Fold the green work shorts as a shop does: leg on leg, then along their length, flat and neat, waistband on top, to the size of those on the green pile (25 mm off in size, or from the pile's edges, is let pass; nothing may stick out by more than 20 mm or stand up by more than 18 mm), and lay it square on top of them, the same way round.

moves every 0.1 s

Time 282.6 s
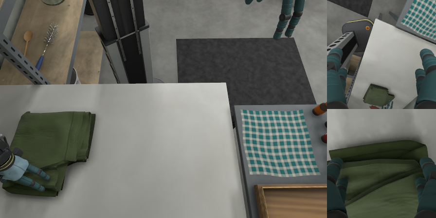C566 R384680271491597477402496521111t518434631i519566631m481566631r481434631e376559318 L569596360491600497536500407112t518566631i519433631m481434631r481566631e597538436

R500503501
R500503502
hold
R500502501
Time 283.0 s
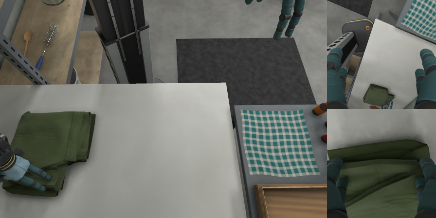C566 R384681271491597477402496521111t518434631i519566631m481566631r481434631e377560318 L569596360491600497536500407112t518566631i519433631m481434631r481566631e597538436

R500502501
R500502501
hold
hold
R500501500r500499500
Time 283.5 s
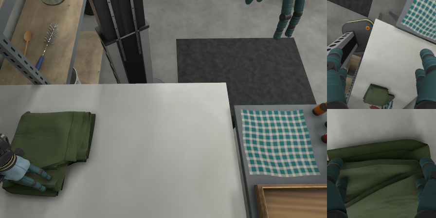C566 R384681271491597477402496521111t518434631i519566631m481566631r481434631e377560318 L569596361491600497536500407112t518566631i519433631m481434631r481566631e597538436

R500501499
hold
R500501498m500499501
R500501497
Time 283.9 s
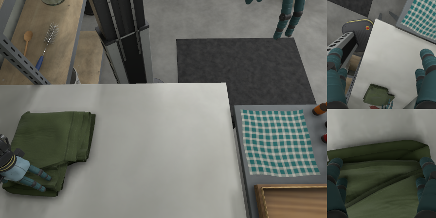C566 R384681271491597477402496521111t518434631i519566631m481567631r481433631e377560318 L569596361491600497536500407112t518566631i519433631m481434631r481566631e597538436

R500501496
R500501496r500501500
R500501496
R500501496
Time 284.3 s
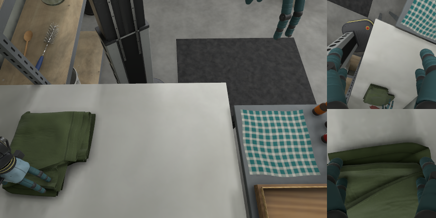C566 R384681269491597477402496521111t518434631i519566631m481567631r481434631e378561317 L569596361491600497536500407112t518566631i519433631m481434631r481566631e597538436

hold
R499500497m500497501r500501501
R499500497
hold
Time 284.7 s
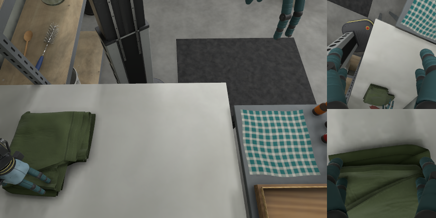C566 R384681269491597477402496521111t518434631i519566631m481566631r481433631e378561317 L569596361491600497536500407112t518566631i519433631m481434631r481566631e597538435

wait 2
R500501499
R500501498
hold
R500501497r500502500
